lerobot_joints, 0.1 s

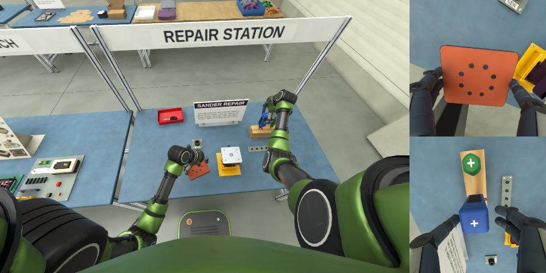R joints 23 32 70 17 -66 155, 681 -440 207, -1 1 -100, -100 -1 1, 62, tips 0 -40 146, 12 38 146, -12 39 146. L joints -26 -9 116 26 -77 139, 394 20 159, 1 1 -100, 38 -93 -1, 115, tips 0 65 147, 12 -67 148, -12 -67 147. Torso joints 813. Base. Head -4 58. Camera 102 -6 944, 53 -4 -85, -7 -100 0
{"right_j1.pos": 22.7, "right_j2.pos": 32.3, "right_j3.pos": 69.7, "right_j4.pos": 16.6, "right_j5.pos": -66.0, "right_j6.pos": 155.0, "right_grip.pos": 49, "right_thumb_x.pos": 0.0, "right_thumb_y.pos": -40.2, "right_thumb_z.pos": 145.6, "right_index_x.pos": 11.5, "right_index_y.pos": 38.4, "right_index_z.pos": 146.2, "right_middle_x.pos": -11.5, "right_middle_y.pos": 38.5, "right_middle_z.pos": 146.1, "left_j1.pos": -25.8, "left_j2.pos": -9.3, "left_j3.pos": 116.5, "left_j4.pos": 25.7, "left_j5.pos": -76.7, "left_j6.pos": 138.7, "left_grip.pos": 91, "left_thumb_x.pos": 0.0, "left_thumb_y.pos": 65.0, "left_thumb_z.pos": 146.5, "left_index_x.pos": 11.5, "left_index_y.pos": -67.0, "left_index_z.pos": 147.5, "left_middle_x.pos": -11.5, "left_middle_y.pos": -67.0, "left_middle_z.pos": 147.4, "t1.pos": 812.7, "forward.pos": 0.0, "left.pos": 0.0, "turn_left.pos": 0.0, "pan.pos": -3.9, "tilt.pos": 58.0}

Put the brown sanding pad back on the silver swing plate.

{"right_j1.pos": 22.8, "right_j2.pos": 33.6, "right_j3.pos": 75.9, "right_j4.pos": 15.8, "right_j5.pos": -73.5, "right_j6.pos": 157.2, "right_grip.pos": 49, "right_thumb_x.pos": 0.0, "right_thumb_y.pos": -40.1, "right_thumb_z.pos": 145.6, "right_index_x.pos": 11.5, "right_index_y.pos": 38.8, "right_index_z.pos": 146.2, "right_middle_x.pos": -11.5, "right_middle_y.pos": 38.9, "right_middle_z.pos": 146.1, "left_j1.pos": -28.2, "left_j2.pos": -0.6, "left_j3.pos": 112.9, "left_j4.pos": 29.1, "left_j5.pos": -85.0, "left_j6.pos": 134.7, "left_grip.pos": 80, "left_thumb_x.pos": 0.0, "left_thumb_y.pos": 12.2, "left_thumb_z.pos": 143.6, "left_index_x.pos": 11.5, "left_index_y.pos": -22.4, "left_index_z.pos": 148.5, "left_middle_x.pos": -11.5, "left_middle_y.pos": -22.3, "left_middle_z.pos": 148.2, "t1.pos": 812.6, "forward.pos": 0.0, "left.pos": 0.0, "turn_left.pos": 0.0, "pan.pos": -4.0, "tilt.pos": 58.1}
